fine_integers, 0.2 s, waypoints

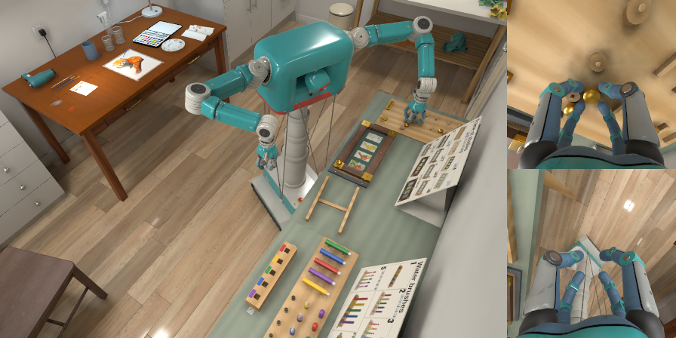R 362 -393 161, 0 -1 -100, -99 -12 0, 36, tips 0 -24 123, 25 0 123, 0 25 123, -25 0 123. L 364 459 26, 0 0 -100, -32 95 0, 32, tips 0 23 123, 24 0 123, 0 -23 123, -23 0 123. Base. Camera 1181 -839 1246, -58 27 -77, 47 88 -4
36207,-39314,16085,23451,-20797,27,3561,0,-2418,12289,2454,0,12298,0,2483,12300,-2468,0,12311,36363,45939,2580,-5014,31012,-66,3243,0,2317,12319,2359,0,12337,0,-2266,12272,-2316,0,12281,0,0,0

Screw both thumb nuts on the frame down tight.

36226,-39318,16078,23454,-20795,27,3596,0,-2353,12228,2486,0,12349,0,2512,12310,-2499,0,12321,36372,45923,2582,-5010,31013,-62,2415,0,1817,12319,1859,0,12337,0,-1866,12272,-1916,0,12281,-10,1,0
